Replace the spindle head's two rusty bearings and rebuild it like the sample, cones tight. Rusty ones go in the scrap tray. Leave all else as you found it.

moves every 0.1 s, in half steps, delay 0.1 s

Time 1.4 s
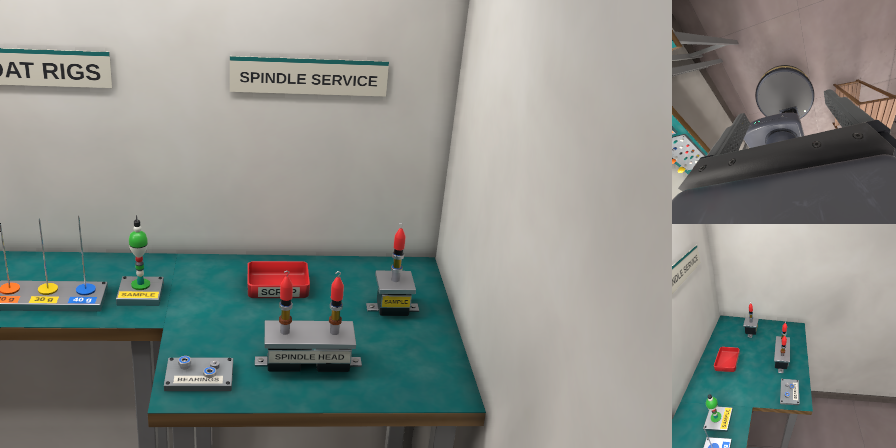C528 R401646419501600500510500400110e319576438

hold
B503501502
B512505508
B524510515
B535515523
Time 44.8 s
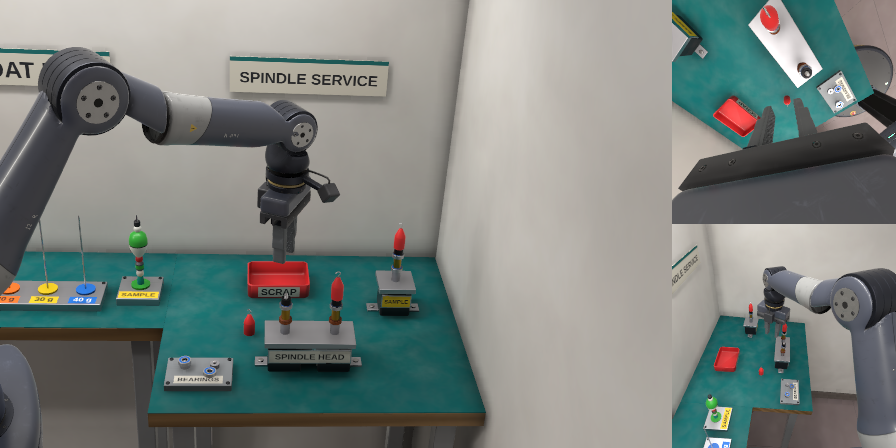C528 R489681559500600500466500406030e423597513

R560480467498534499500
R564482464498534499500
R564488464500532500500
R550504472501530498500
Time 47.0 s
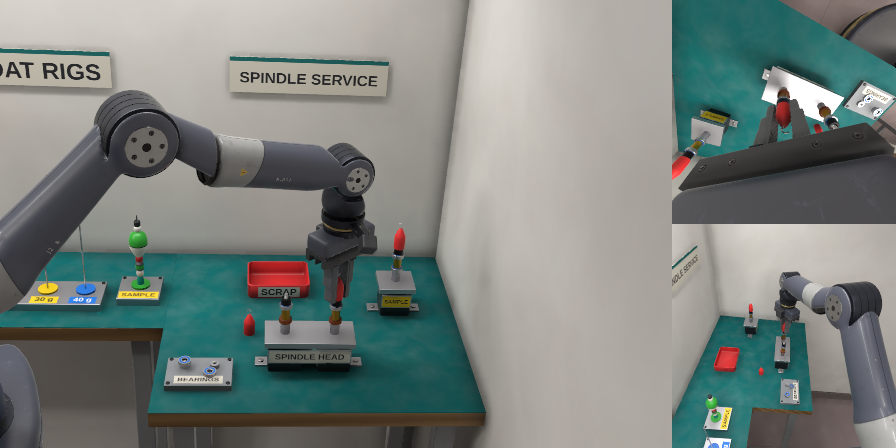C528 R511694548500600500428500430019e439610512

R498494496500416500500
R498494496500400500500
R498492496502398501500
R498492496502398501500
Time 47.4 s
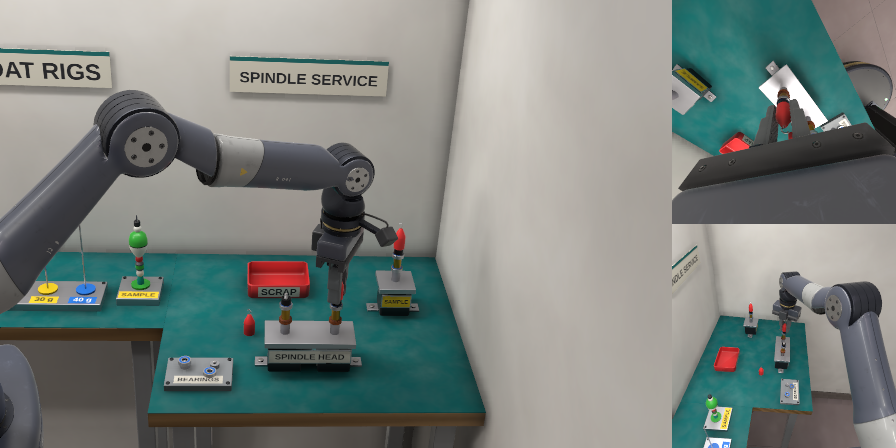C528 R511694548500600500479500402019e439610512

R499492494502398501500
R499492494502400501500
R499492494502400501500
R499492494502398501500
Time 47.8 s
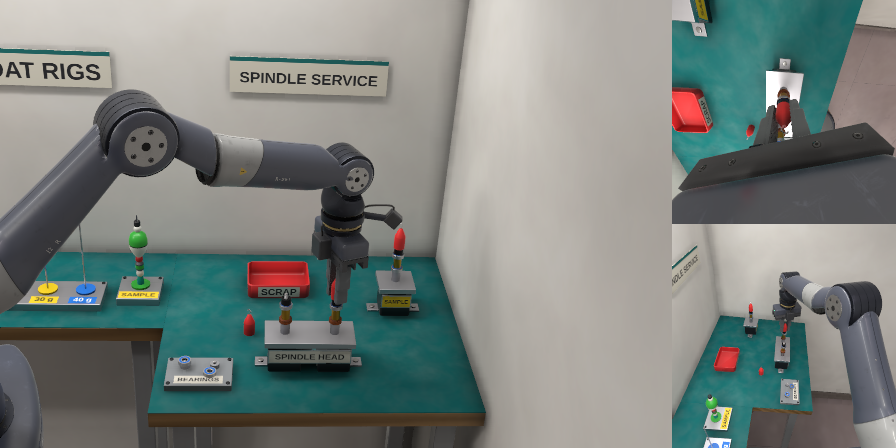C528 R511694548500600499552499415019e439610512

R499492494502398501500
R500492496502398501500
R500492496501398503500
R500492496501400503500
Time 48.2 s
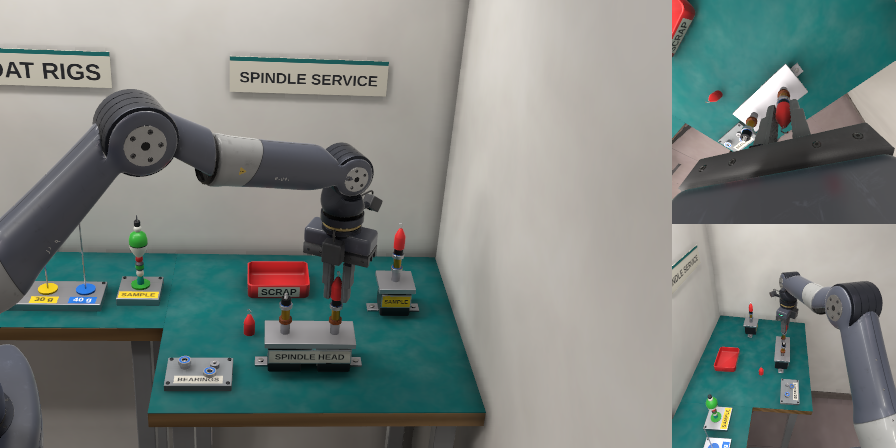C528 R511693548501600499597499475019e439610512

R500492496501400503500
R500492496501398503500
R502492497501396503500
R502492497501400503500
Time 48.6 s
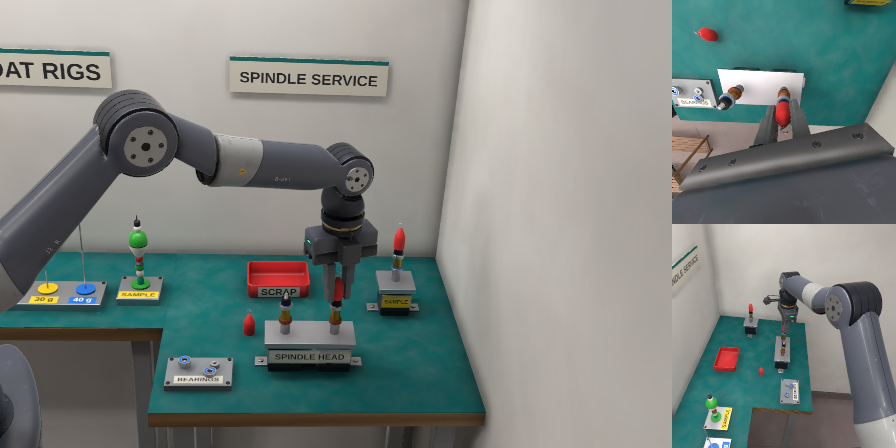C528 R511693548500600500587500549019e439610512

R502492497502400501500
R501492498502398501500
R501492498502398501500
R501492498502398501500
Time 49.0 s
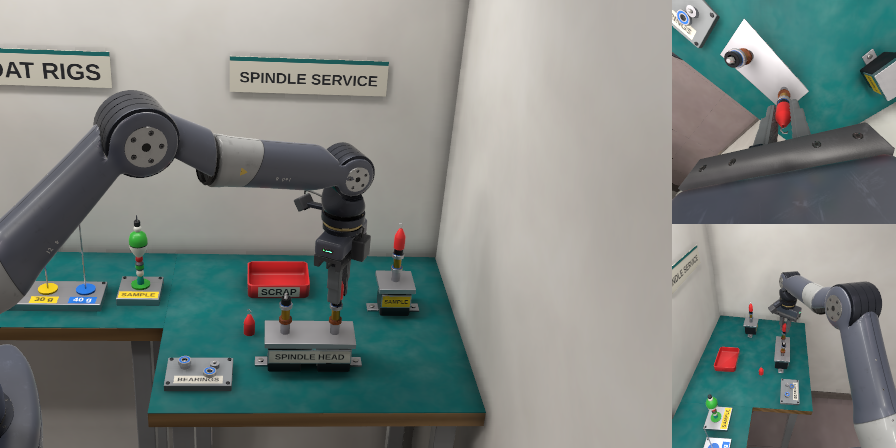C528 R511693548500600500530500595019e439610512

R501492498502404501500
R501492498502442501500
R501492498502480501500
hold
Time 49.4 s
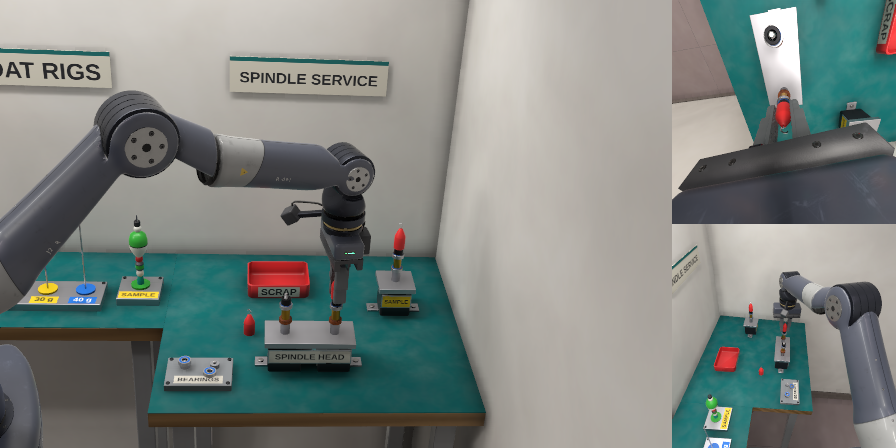C528 R511693548500600500476500597019e439610512

hold
R499496497500514500510
R499498497500536500508
R498498496500566500500
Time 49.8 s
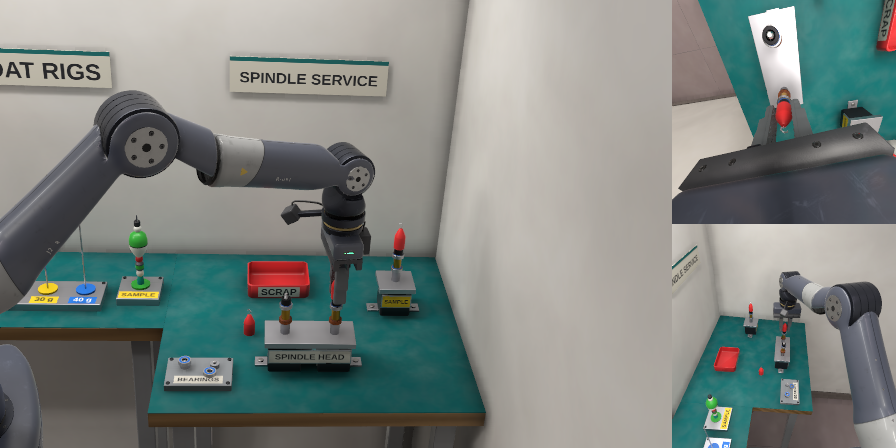C528 R512693548500600499483501599027e439610512

R498498496500594500500
R498498499500604500500
R498498499500608500500
R498498499500608500500
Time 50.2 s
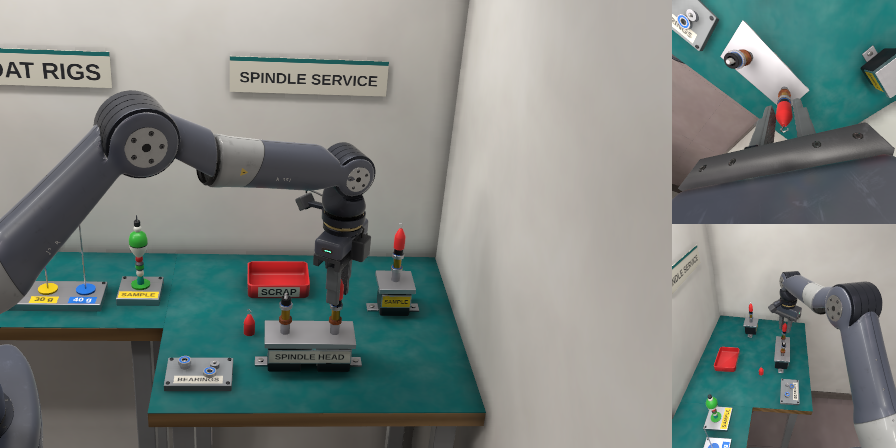C528 R511693548500600500551500586027e439610512

R498498499498608499500
R499498497498608499500
R498498499500606500500
R498498499500606500500
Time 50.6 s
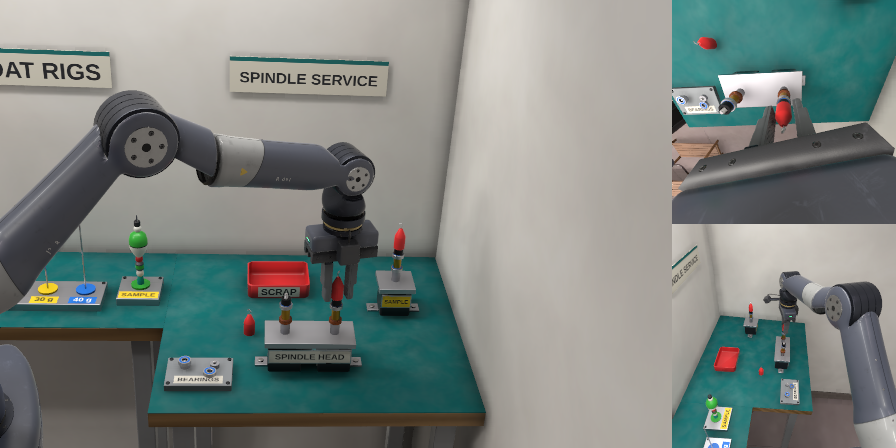C528 R511693548500600500598500522027e439610512

R498498499500608500500
R499498497498608499500
R499498497498606499500
R498500499500606500500
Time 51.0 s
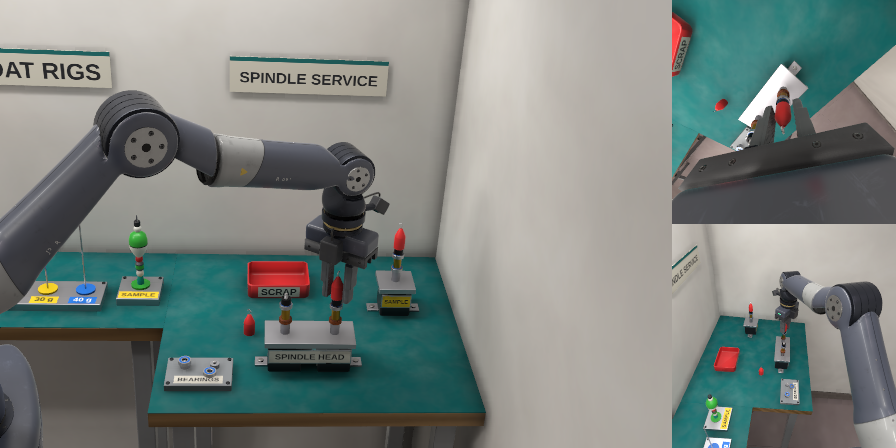C528 R511693548500600500583500444027e439610512

R498500499500608500500
R499498497500608500500
R498498499500608500500
R498498499498608499500
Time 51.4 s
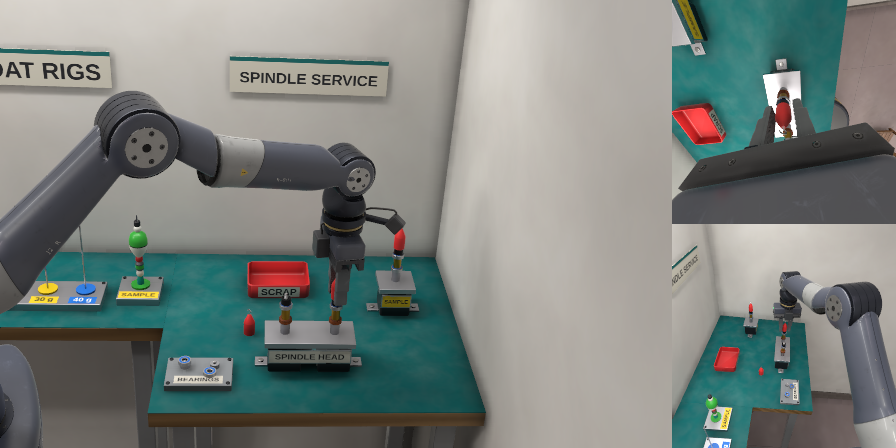C528 R511693548500600500516500401027e439610512

R498498499498606499500
R498498499500606500500
R499498497500608500500
R499498497498608499500
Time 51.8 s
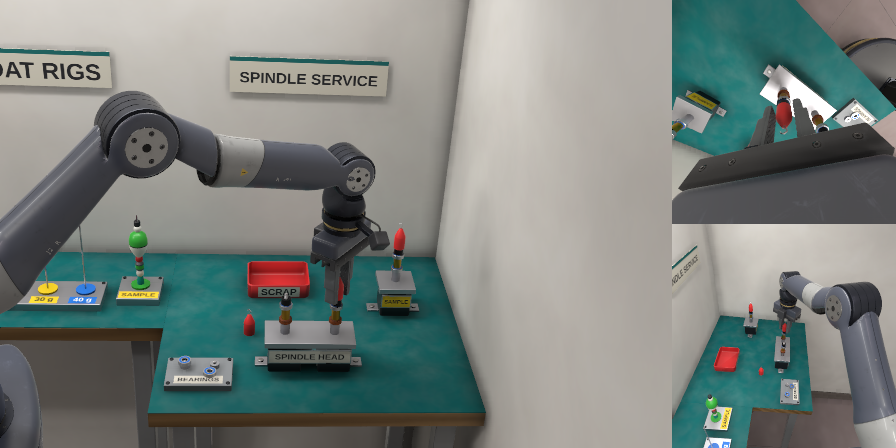C528 R511693548499600500431500427027e439610512

R498498499498608499500
R498498499500608500500
R499498497500608500500
R499498497498606499500
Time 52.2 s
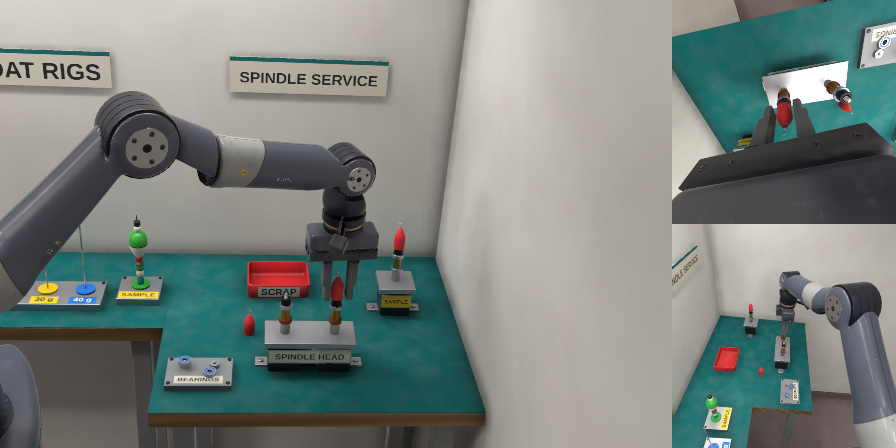C528 R511693548499600500400499490027e439610512

R498498499498608499500
R498498499498608499500
R498498499498598499500
R498498499501562498500
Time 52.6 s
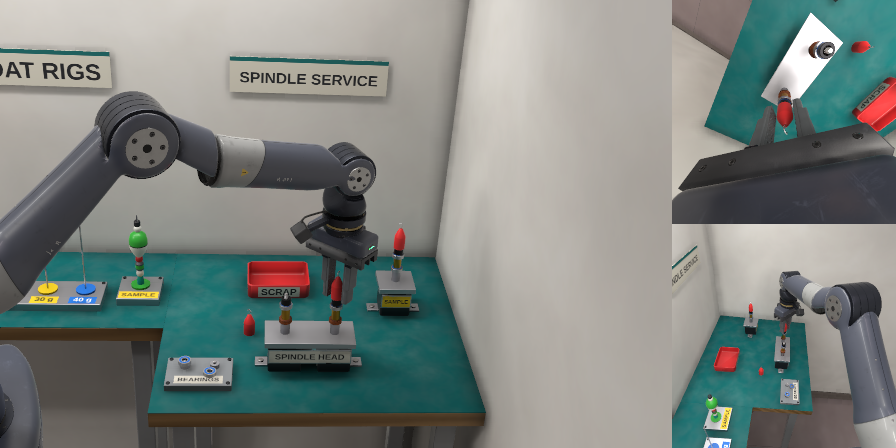C528 R511693548499600499430500571027e439610512

R498498499501524498500
hold
R498500499500500500473
hold
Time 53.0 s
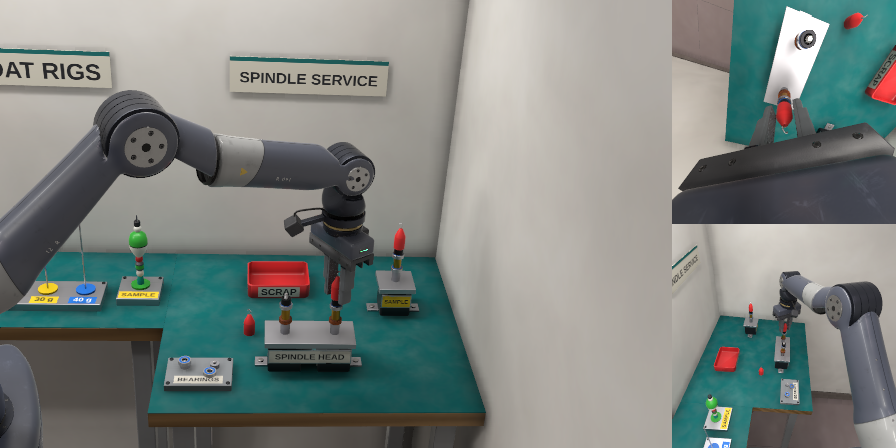C528 R511693548500600500438500578027e439610512

hold
R499498497
hold
hold
R499496497500454500500
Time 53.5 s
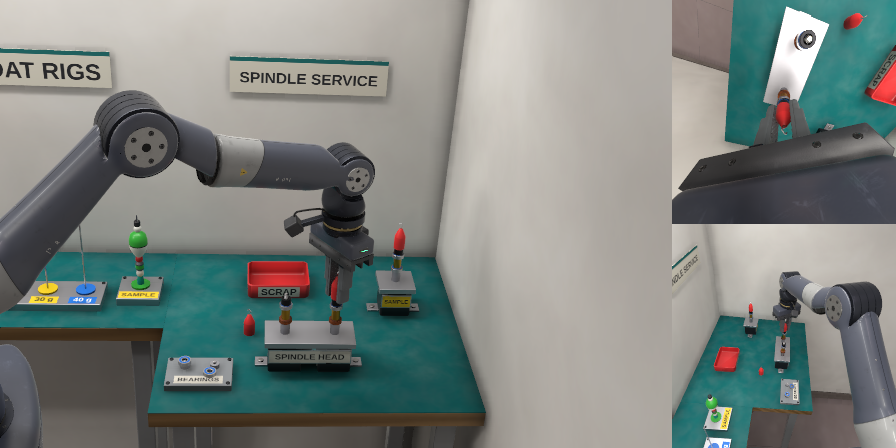C528 R511693548500600500438500578019e439610512

R499494497500406500500
R499494497502390501500
R499492497502390501500
R499492497502390501500
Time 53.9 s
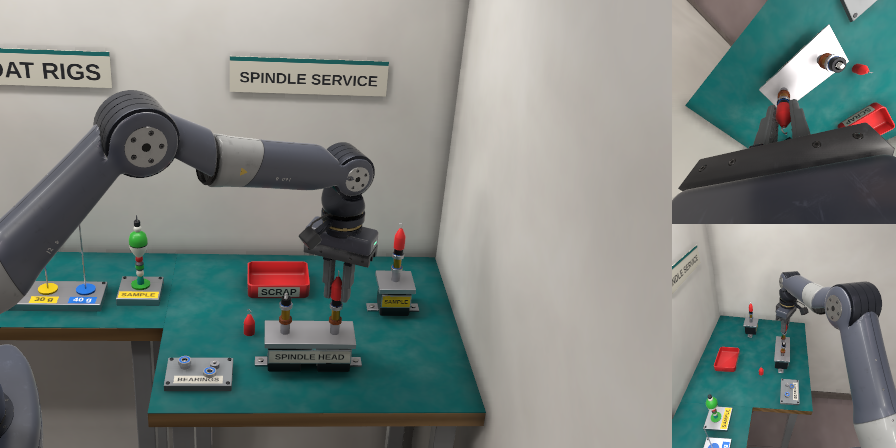C528 R511693548500600500403500524019e439610512

R499492497502390501500
R499492497502388501500
R499492497501390503500
R499492497501388503500
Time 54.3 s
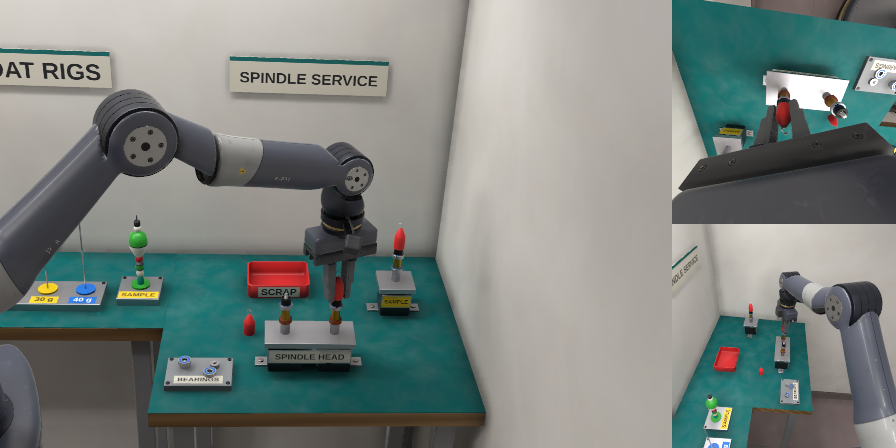C528 R511693548501600500417500444019e439610512

R499492497501390503500
R499492497501390503500
R499492497501390503500
R499492497502390501500
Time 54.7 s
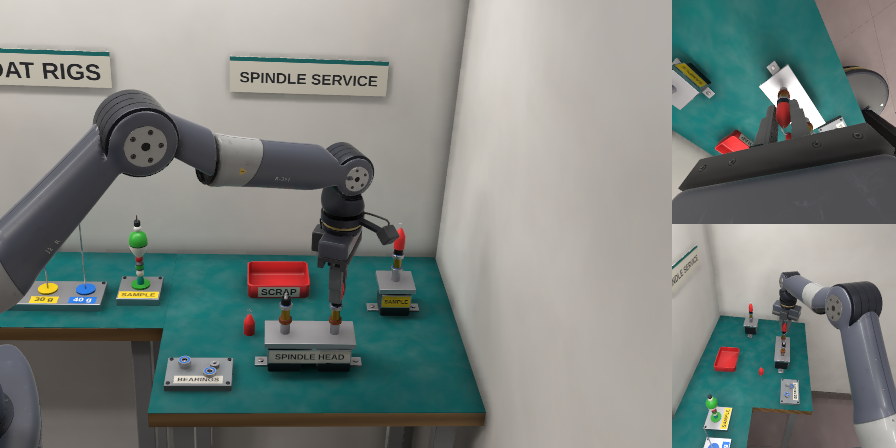C528 R511693548500600500486500401019e439610512

R499492497502392501500
R499492497502390501500
R499492497502390501500
R499492497502392501500
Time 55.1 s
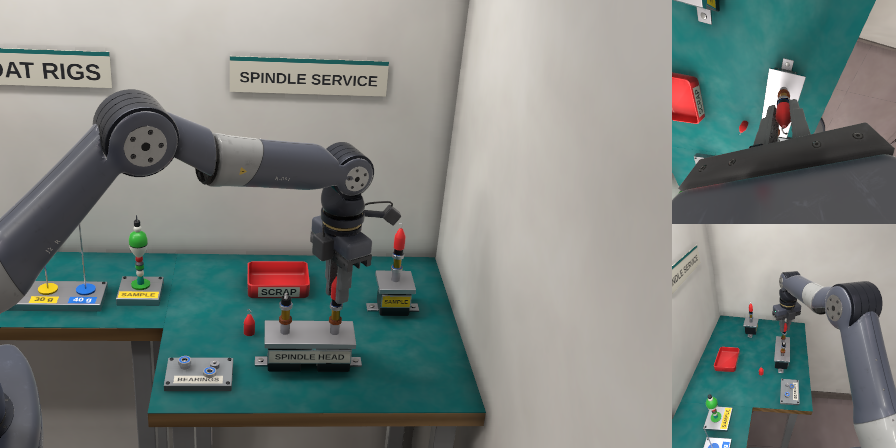C528 R511693548500600500571499430019e439610512

R499492497501390503500
R499492497501390503500
R499492497502390501500
R499492497502390501500
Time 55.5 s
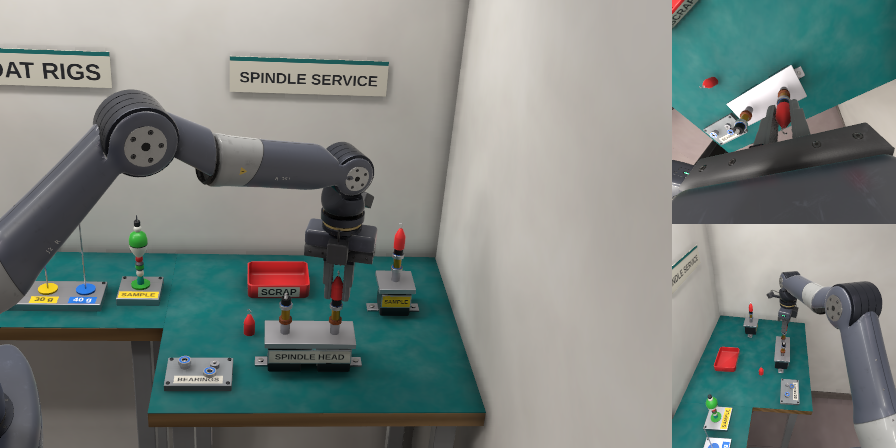C528 R511693548500600500600500495019e439610512

R499492497501390503500
R499492497501392503500
R499492497501390503500
R499492497501390503500
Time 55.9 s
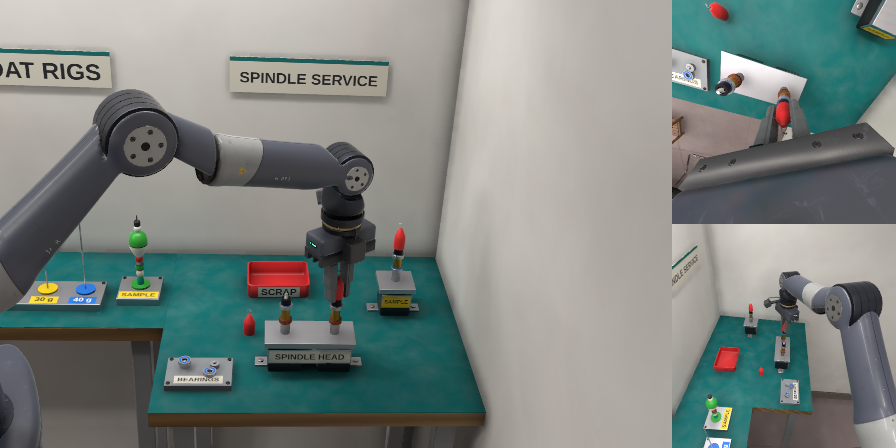C528 R511693548501600500571500571019e439610512

R499492497501392503500
R499492497501390503500
R499492497502398501500
R499492497502434501500
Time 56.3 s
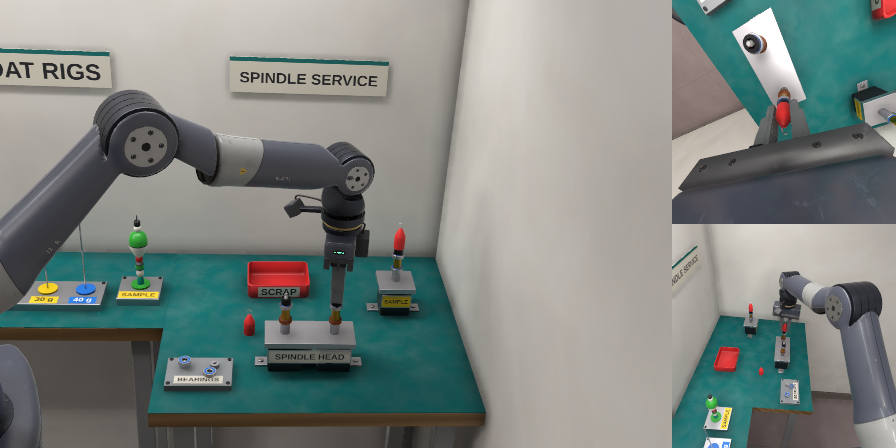C528 R511693548500600500496500600019e439610512

hold
hold
hold
R499496497500516500510
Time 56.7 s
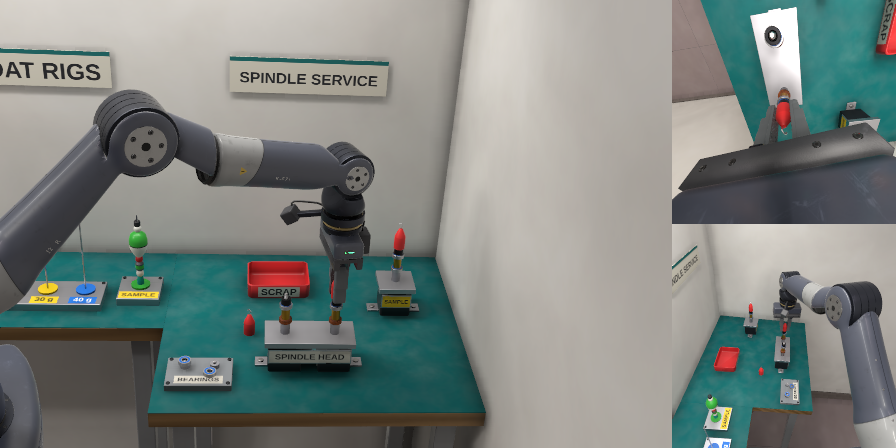C528 R511693548500600500477500597019e439610512

R499498497500536500509
R499498497502566501500
R498500499500594500500
R498500499500606500500
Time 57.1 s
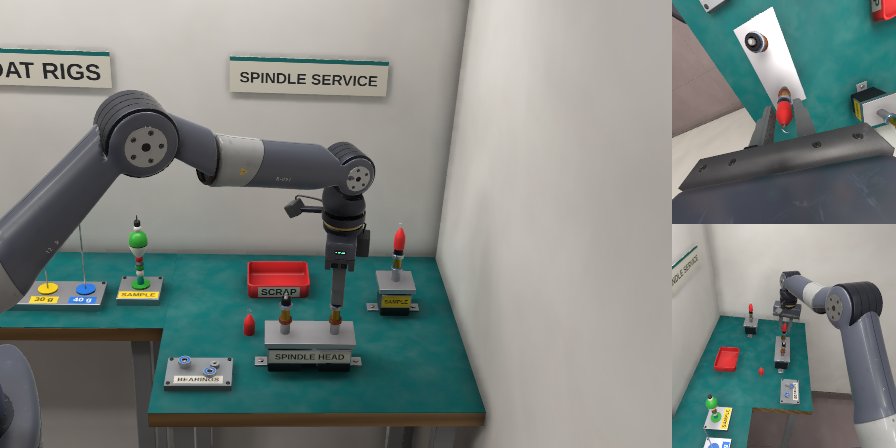C528 R512693548500600500514500599028e439610512

R498498499500606500500
R498498496500608500500
R498498499500606500500
R498498499499606502500
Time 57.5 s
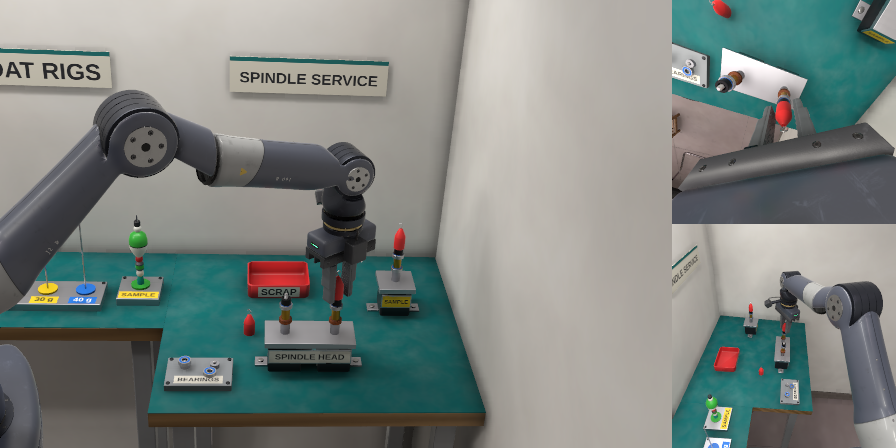C528 R511693548500600500581500558028e439610512

R498498499497608501500
R499498497498608499500
R498498499500608500500
R498498499500608500500
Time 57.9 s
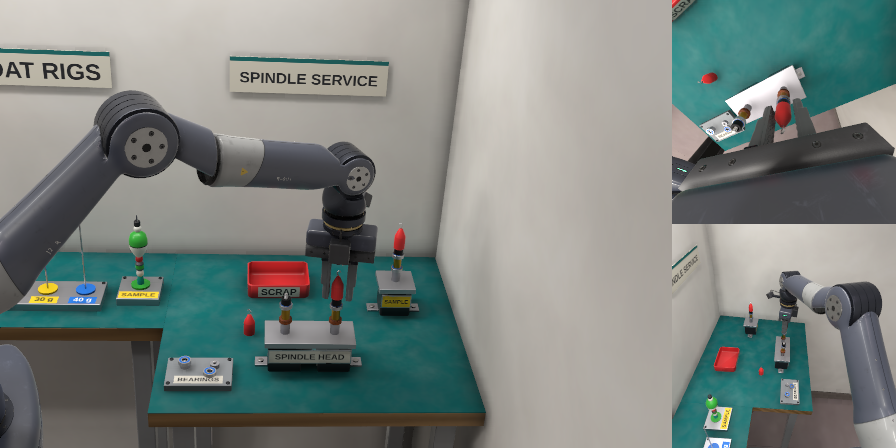C528 R511693548500600500598500480028e439610512

R498500499498606499500
R498498499498608499500
R499498497500608500500
R499498497500608500500
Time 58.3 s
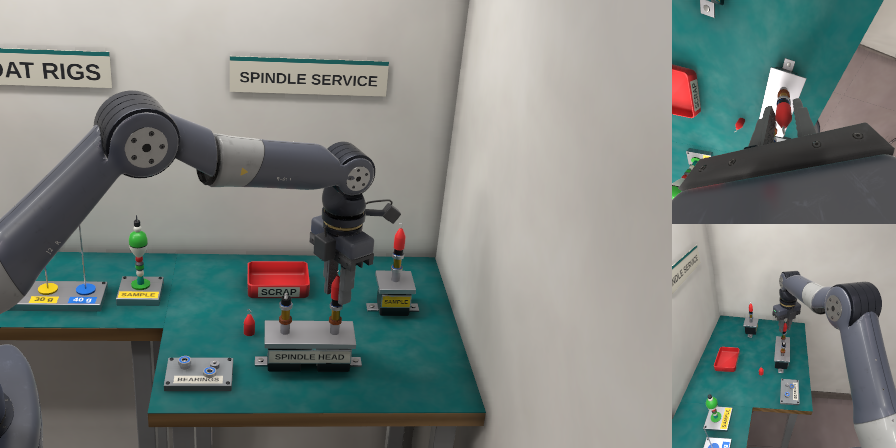C528 R511693548500600500553500415028e439610512

R498498499498608499500
R498498499498606499500
R498498499500608500500
R499498497500608500500
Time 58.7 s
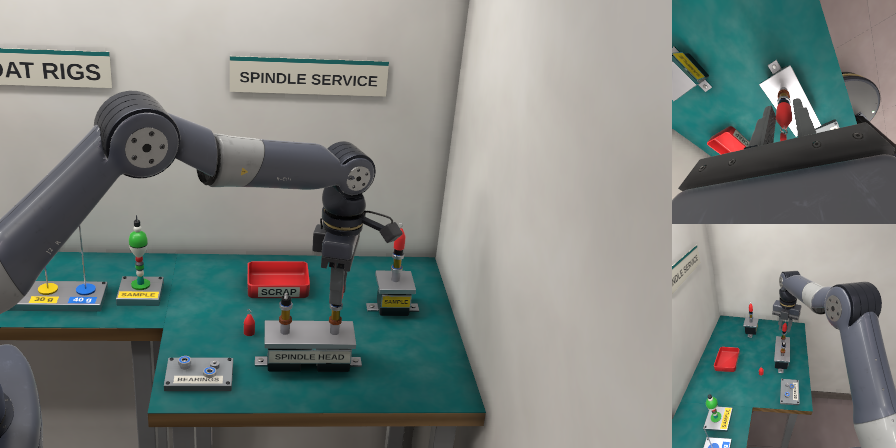C528 R511693548500600500475499403028e439610512

R499498497498608499500
R497498498498608499500
R497498498500608500500
R498498499501606498500
